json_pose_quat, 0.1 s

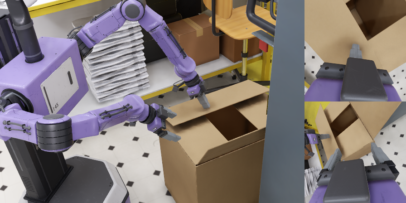R 529 82 673, 51 49 -70, 42 -86 -30, 94. L 570 379 561, 42 1 -91, 2 -100 0, 0. Camera 936 -918 1591, -35 73 -59, 93 36 -11
{"right": {"position": [0.529, 0.082, 0.673], "rotation": [0.218, -0.910, -0.153, -0.319], "gripper": 0.094}, "left": {"position": [0.570, 0.379, 0.561], "rotation": [0.004, -0.977, -0.009, -0.215], "gripper": 0.000}}

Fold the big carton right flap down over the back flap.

{"right": {"position": [0.525, 0.079, 0.674], "rotation": [0.216, -0.911, -0.153, -0.317]}, "left": {"position": [0.574, 0.377, 0.538], "rotation": [0.003, -0.976, -0.009, -0.217]}}
